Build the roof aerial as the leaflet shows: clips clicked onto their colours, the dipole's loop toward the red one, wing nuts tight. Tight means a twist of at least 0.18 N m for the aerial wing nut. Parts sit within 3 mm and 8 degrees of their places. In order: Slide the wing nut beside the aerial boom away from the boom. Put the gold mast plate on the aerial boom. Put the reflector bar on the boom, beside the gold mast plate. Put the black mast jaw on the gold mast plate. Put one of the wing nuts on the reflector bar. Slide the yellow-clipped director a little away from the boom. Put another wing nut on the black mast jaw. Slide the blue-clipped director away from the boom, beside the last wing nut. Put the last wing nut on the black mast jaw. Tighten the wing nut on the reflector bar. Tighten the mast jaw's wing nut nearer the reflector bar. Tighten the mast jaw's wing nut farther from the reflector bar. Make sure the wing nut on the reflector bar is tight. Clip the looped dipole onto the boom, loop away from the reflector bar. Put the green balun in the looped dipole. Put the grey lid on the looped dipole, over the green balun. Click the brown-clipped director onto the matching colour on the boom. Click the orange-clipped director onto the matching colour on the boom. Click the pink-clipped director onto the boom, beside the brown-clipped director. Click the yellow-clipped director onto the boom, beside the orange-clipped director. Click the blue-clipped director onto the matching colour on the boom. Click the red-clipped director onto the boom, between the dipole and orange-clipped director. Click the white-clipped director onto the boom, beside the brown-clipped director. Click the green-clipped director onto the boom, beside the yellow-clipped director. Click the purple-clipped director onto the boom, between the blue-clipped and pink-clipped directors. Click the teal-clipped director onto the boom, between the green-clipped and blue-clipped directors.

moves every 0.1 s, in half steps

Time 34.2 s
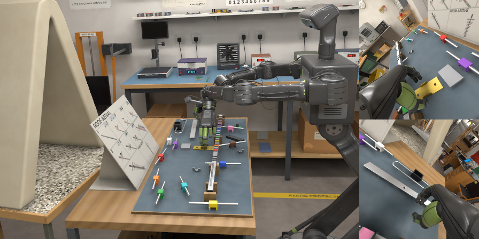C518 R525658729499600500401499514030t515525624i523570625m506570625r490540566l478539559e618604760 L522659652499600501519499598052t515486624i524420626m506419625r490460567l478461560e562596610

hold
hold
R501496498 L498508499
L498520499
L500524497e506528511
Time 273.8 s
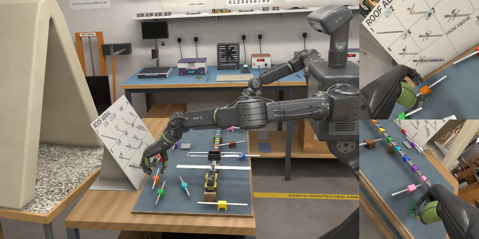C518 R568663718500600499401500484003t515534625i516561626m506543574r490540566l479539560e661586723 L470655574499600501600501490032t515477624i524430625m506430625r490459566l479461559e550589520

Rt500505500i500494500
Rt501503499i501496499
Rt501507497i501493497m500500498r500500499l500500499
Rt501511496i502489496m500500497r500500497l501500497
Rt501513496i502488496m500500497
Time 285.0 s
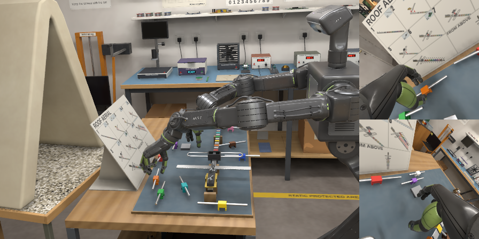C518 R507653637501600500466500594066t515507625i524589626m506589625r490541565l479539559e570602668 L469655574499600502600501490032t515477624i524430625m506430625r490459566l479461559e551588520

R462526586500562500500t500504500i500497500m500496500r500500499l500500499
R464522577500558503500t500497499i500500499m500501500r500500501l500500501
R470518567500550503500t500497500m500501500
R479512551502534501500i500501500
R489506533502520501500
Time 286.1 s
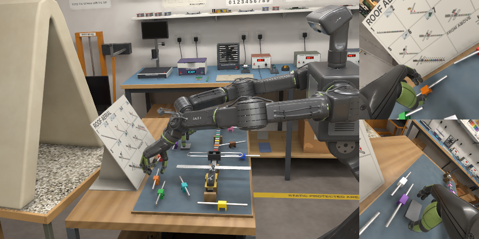C518 R498659656500600500511500599069t515505625i524589626m506589625r490540566l479539559e568604658 L469655573499600502600501490032t515477624i524430625m506430625r490459566l479461559e551588520

R510520498
R508524499
R504520501
R503512500
hold
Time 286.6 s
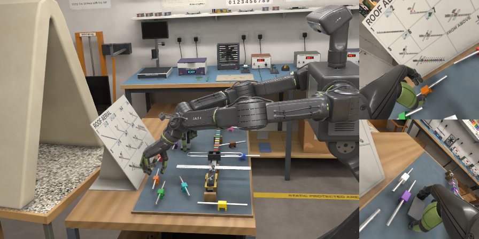C518 R499665655500600500511500599069t515505625i524589626m506589625r490540566l479539559e568607657 L469655574499600502600501490032t515477624i524430625m506430625r490459566l479461559e551588520

hold
Rt500503500i500496500m500495500
hold
Rt500504500i500496500
Rt500503500i500496500m500495500
Rt500503500i500495500m500495500
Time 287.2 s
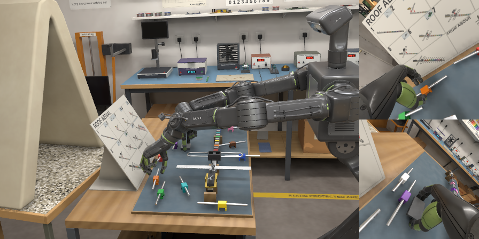C518 R499665655500600500511500599061t515508625i524584626m506585625r490540566l479539559e568607657 L469655574499600502600501490032t515477624i524430625m506430625r490459566l479461559e551588520

Rt500503500m500495500
Rt500504500i500495500m500495500
Ri500495500m500495500
Rt500499500i500500499m500495500
Rt500506499i500498499m500497499
Rt501519498i499492499m500493498r500500498l500500498
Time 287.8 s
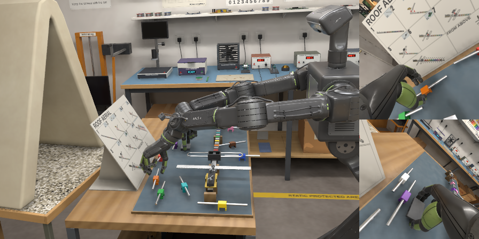C518 R499665655500600500511500599055t515509625i524579625m506579626r490540566l479539559e568607657 L469655574499600502600501490032t515477624i524430625m506430625r490459566l479461559e551588520

Rt502531494i499486498m500488496r500500497
R504488501t502532494i499484498m500486496l501500497
R504474501t502533493i499482497m500483496r500500497
R504450498502496501500r500500497l501501498
R507424492500488500500l501500498e497460524
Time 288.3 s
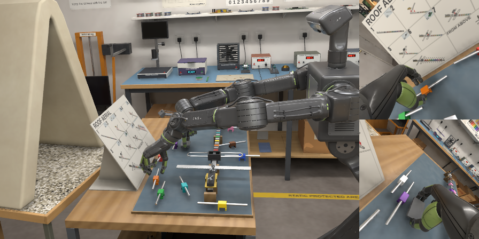C518 R499661655500600500511500599051t515512624i524578625m507578625r490540562l479539556e568605659 L469655574499600502600501490032t515477624i524430625m506430625r490459566l479461559e551588520

R514414475501472498500t503533492i498483497r500500497l500500498
R526420449503452497500e502458537
R538440427505438497500r500501497l500500498e503450532
R543460415505434497500e501450520
R547478408505436497500e502466510
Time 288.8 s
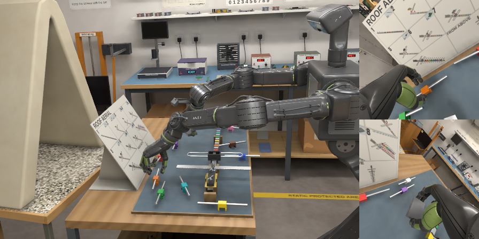C518 R506641640500600504465496594051t515512624i524578625m507578625r490541558l479540553e569592669 L469655574499600502600501490032t515477624i524430625m506430625r490459566l479461559e551588520

R548488406505436497500r500501498l500501499e498484499
R548490403507434498500e498488493
R548496403506436500500e495494485
R548500406504436501500t504533493r499501499l500501499e496492486
R548502406504436501500
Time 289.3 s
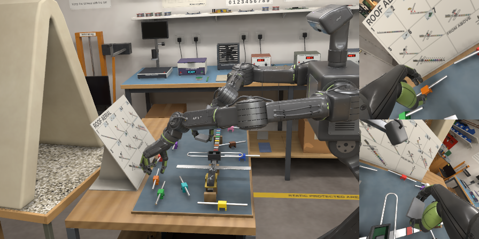C518 R517640616497599510421491561051t515512624i524578625m507578625r490542556l478541552e568588667 L469655573499600502600501490032t515477624i524430625m506430625r490459566l479461559e550588520

R547502411504438501500
R543502421503446503500
R533510441503460503500
R520516465502476501500
R510514482500488500500
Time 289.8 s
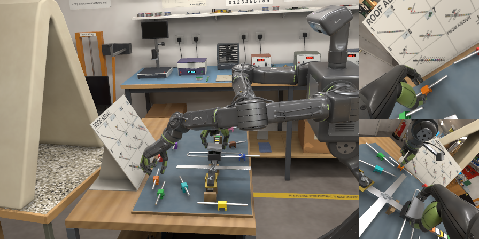C518 R528643595489599512402488516051t516512624i524578625m507578625r490542556l478542551e567589662 L469655573499600502600501490032t515477624i524430625m506430625r490459566l479461559e551589520

hold
hold
hold
R500498503497500500500
R497500503494500500500
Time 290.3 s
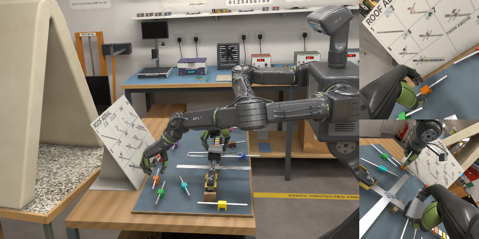C518 R527644594489599510402488514051t516512624i524578625m507578625r490542556l478542551e567589662 L469655573499600502600501490032t515477624i524430625m506430625r490459566l479461559e551589520

R497504503496502499500
R500506503
R502506501
hold
R502500504
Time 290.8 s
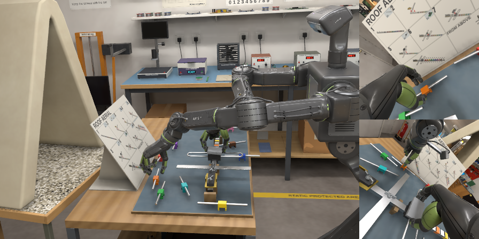C518 R527646595490599509402489515051t516512624i524578625m507578625r490542556l478542551e567591662 L469655573499600502600501490032t515477624i524430625m506430625r490459566l479461559e551589520

R500498506
R499500507496500499500
R498500509488500492500e504498520
R499502507485500487500e506504521
R498502506485500487500
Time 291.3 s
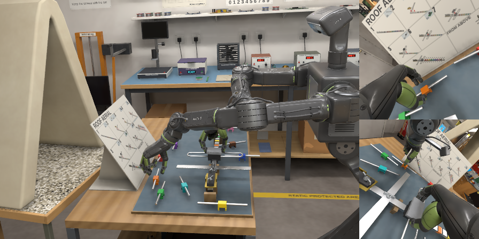C518 R526646596497600501401497516051t516512624i524578625m507578625r490542556l478542551e568591666 L469655573499600502600501490032t515477624i524430625m506430625r490459566l479461559e551589520

R499504504488500489500t501533493r500501500
R502504501
R503506500
R503508500
R503508500
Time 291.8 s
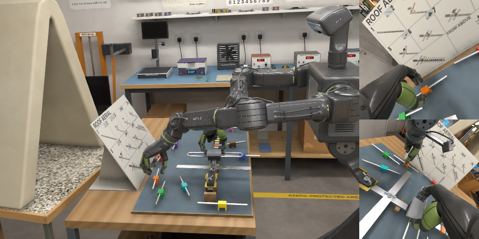C518 R526648595500600497401500516051t515512624i524578625m507578625r490543556l478542551e569593668 L469655573499600502600501490032t515477624i524430625m506430625r490459566l479461559e551589520

R504508501
R504512501
R503516503
R503518503
R503520503
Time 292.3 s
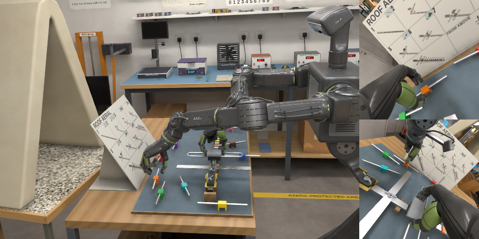C518 R526649595499600497401500516051t515512624i524577625m507577625r490543556l478542551e569594668 L470655573499600502600501490032t515477624i524430625m506430625r490459566l479461559e550589520

R503524503
R502498501500500500500
hold
R502502501
hold
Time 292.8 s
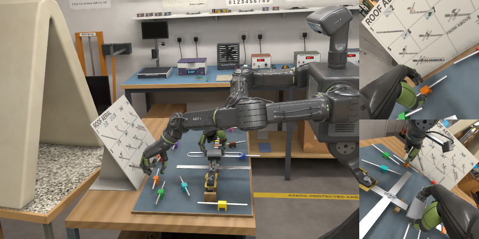C518 R526649595499600497401500516051t515511624i524577625m507577625r490543556l478542551e569594668 L469655574499600502600501490032t515477624i524430625m506430625r490459566l479461559e550589520

hold
hold
R504500501500500497500
hold
hold
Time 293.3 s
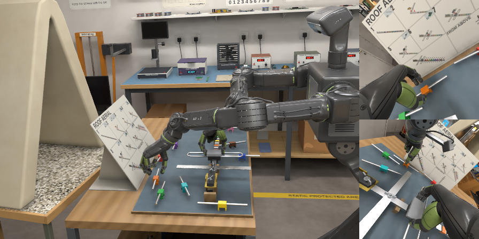C518 R526649595500600497401500516051t515511624i524577625m507577625r490543556l478542551e569594668 L469655573499600502600501490032t515477624i524430625m506430625r490459566l479461559e551589520

R506498502
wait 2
Rt501526496i499488498m499488497
R503496503t500509499i500496499m500496499
Rt500499500i500501500m500501500
R503494503t500497500i500503500m500503500
R503480503t500495500i500505500m500505500
R505464507500496500500t500494500i499509500m500508500r500498503l500499501
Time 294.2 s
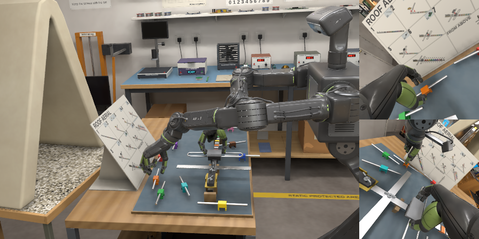C518 R526647596500600497401501516058t515508624i524581625m507581625r490543556l478542551e569593668 L469655573499600502600501490032t515477624i524430625m506430625r490459566l479461559e551589520

R514456526500482500500t500497500i499507500r500499503l501498505
R524456548500464500500t499500500i500503500m500503500r500498506l500499504
R528466559500448500500t500502500r500500504l500499503
R529480560500438500500r500500502l500500502
R531488559502432501500t500501500r500500502e561494591
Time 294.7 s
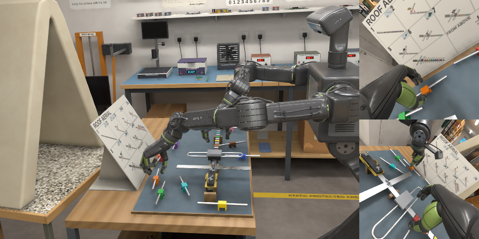C518 R532638607501600498402500479066t515506624i524587625m507587625r490541562l478540556e578589688 L470655574499600502600501490032t515477624i524430625m506430625r490459566l479461559e551589520

R531492559502432501500r500500502l501500502e565494584 Le499504504
R529494558500432500500r500500502e566500574 Le499506504
R529496558500432500500r500500502l501500502
R528498559500432500500
R528500559500432500500
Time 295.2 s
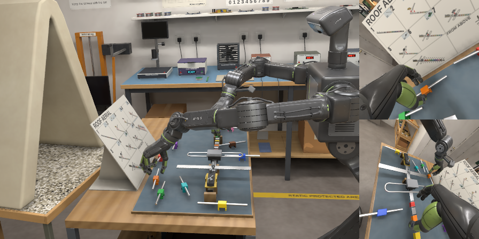C518 R539637624500600500434500424065t515506624i524587625m507587625r490541565l479540559e595589707 L470655574499600501600501490032t515477624i524430625m506430625r490459566l479461559e551589520

R529502558500432500500r500499501l500500501
R529504558500430500500
R529506558500430500500
R529512558500432500500
R532522557500432500500
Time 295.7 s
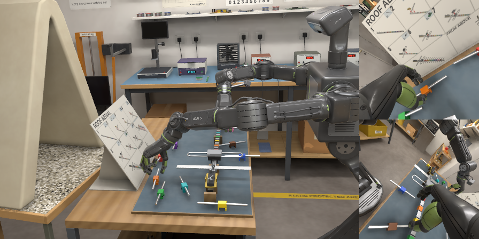C518 R547639640499600500492499400065t515506624i524587625m507587625r490540566l478539559e603595712 L469655574499600501600501490032t515477624i524430625m506430625r490459566l479461559e551589520

R531532556501434498500e498512499
R524554548501456498500
R518572534501478498500
R512564516
R505544504
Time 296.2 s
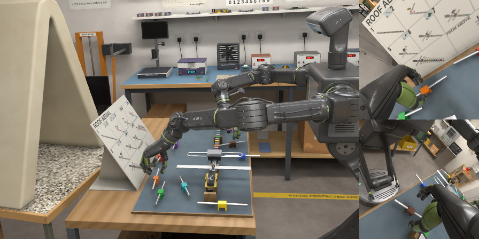C518 R552653651499600499526499404065t515506624i524587625m507587625r490540566l478539559e605601713 L470655574499600501600501490032t515477624i524430625m506430625r490459566l479461559e551590520

R501520498502500501500
hold
R504498498
hold
R501500498t500506500i500493500m500494500e495494496
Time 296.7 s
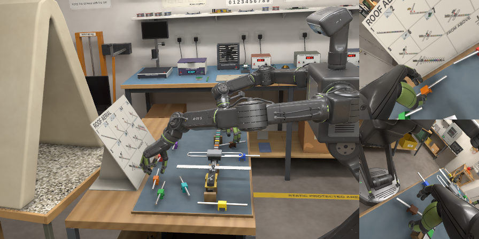C518 R552656651499600500526500404065t515506624i524587625m507587625r490540566l478539559e605602713 L470655574499600501600501490032t515477624i524430625m506430625r490459566l479461559e551590520

R501510498t500512500i500487500m500488500
R501520498500498497500t500512500i500487500m500488500
R503524497500498497500t500511500i500493500m500489500
R503518497t500503500i499495500m500495500
Rt500502500m500497500
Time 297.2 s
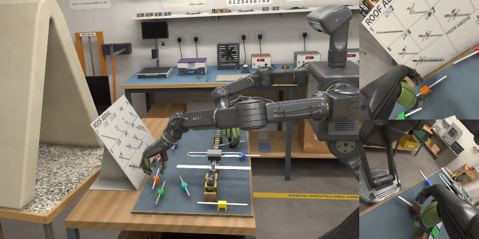C518 R552661651500600500527500404037t515520625i524573625m507572625r490540566l478539559e605603712 L469655574499600501600501490032t515477624i524430625m506430625r490459566l479461559e550589520

Rt500499500i499500500
R501498498t500507499i500497500m500496499r500500499l500500499
Rt500503500i500499500m500499500r500500501l500499500
Rt500509498i500495499m500496499r500500499l501500499
Rt500499500i500501500m500502500r500500501l501500501
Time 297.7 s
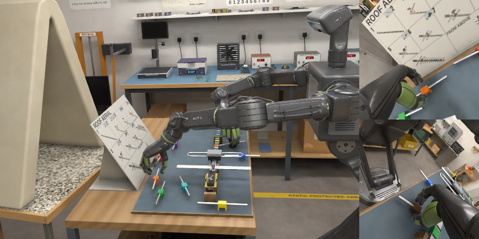C518 R552662651500600500527500404029t515525624i523569625m507569625r490540566l478539559e605603712 L469655574499600501600501490032t515477624i524430625m506430625r490459566l479461559e551589520

Ri500501500
R501498496
hold
hold
hold
Rt500504500i500496500m500496500
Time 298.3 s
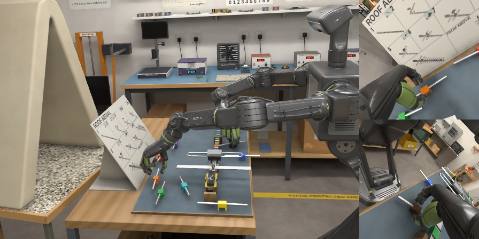C518 R552662650500600500527500404032t515523624i523570625m507571625r490540566l479539560e604603712 L469655574499600501600501490032t515477624i524430625m506430625r490459566l479461559e551589520

hold
Rt500504500i500496500m500496500
Rt500503500i500496500m500496500
Rt500503500i500496500m500496500
Rt500503500i500496500m500496500
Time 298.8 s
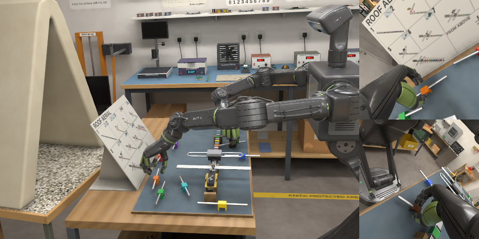C518 R552662650500600500527500404020t515529624i523564625m507564625r490540566l479539560e604603712 L469655574499600501600501490032t515477624i524430625m506430625r490459566l479461559e551589520

Rt500503500i500496500m500496500
Rt500499500i500498500m500496500
Rt500503499m500499499
Rt501513496i499495498m499496498r500500497l500500498
Rt502523492i499490496m499492496
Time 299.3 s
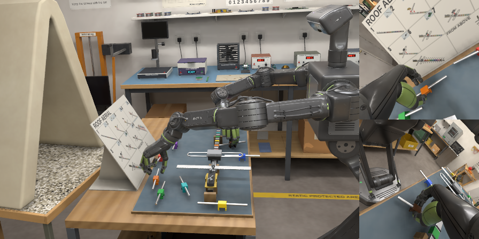C518 R552662650500600500527500404016t515531624i523562625m506562625r490540565l479539559e604603712 L469655574499600501600501490032t515477624i524430625m506430625r490459566l479461559e551589520

Rt502525491i498489496m499490496r500500497l501500497
R507498501i498488496m500489495r500500497l501500497
R519496503t503522492r500500497
R524496506r500500497l500500498
R526498504r500500497l500500498
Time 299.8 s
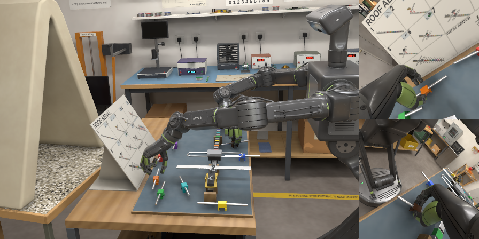C518 R556661651500600500527500404014t515532623i523561625m507562624r490540561l479539555e607603714 L470655574499600501600501490032t515477624i524430625m506430625r490459566l479461559e551589520

R519498503
Rr500501497l500501498
R501488498
R501474498
R501456508500502500500r500501498l500501498
